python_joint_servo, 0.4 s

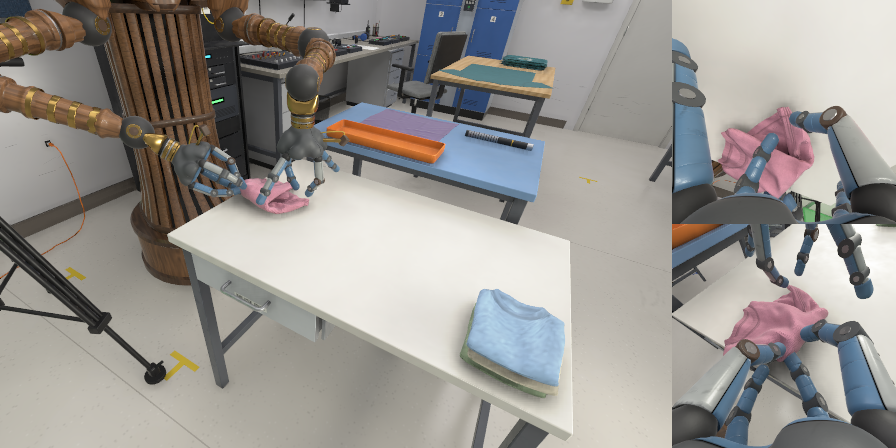R joints 56 86 -114 115 -130 14 -9, 717 -67 744, 48 70 -53, 27 -69 -67, 0, tips 0 -10 178, 45 0 179, 2 10 178, -48 0 179. L joints 17 88 -93 62 89 -86 -125, 847 67 759, 0 0 -100, 99 17 0, 30, tips 0 25 179, 143 0 160, 0 -25 179, -146 0 158. Torso joints 111. Base. Camera 1556 -417 1231, -62 54 -57, 63 78 6
right.servo_j([0.975, 1.508, -1.981, 2.008, -2.275, 0.239, -0.154])
right.gripper.move(0.000)
right.move_thumb(0.000, -0.010, 0.178)
right.move_index(0.045, 0.000, 0.179)
right.move_middle(0.002, 0.010, 0.178)
right.move_ring(-0.048, 0.000, 0.179)
left.servo_j([0.289, 1.538, -1.624, 1.075, 1.561, -1.504, -2.187])
left.gripper.move(0.030)
left.move_thumb(0.000, 0.025, 0.179)
left.move_index(0.143, 0.000, 0.160)
left.move_middle(0.000, -0.025, 0.179)
left.move_ring(-0.146, 0.000, 0.158)
torso.move(0.111)
base.move(0.000, 0.000, 0.000)

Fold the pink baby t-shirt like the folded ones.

right.servo_j([0.977, 1.509, -1.982, 2.008, -2.275, 0.237, -0.155])
right.move_thumb(0.000, 0.014, 0.161)
right.move_index(0.046, 0.000, 0.179)
right.move_middle(0.000, -0.024, 0.151)
left.servo_j([0.285, 1.538, -1.624, 1.073, 1.560, -1.505, -2.183])
left.move_index(0.147, 0.000, 0.157)
left.move_ring(-0.145, 0.000, 0.158)
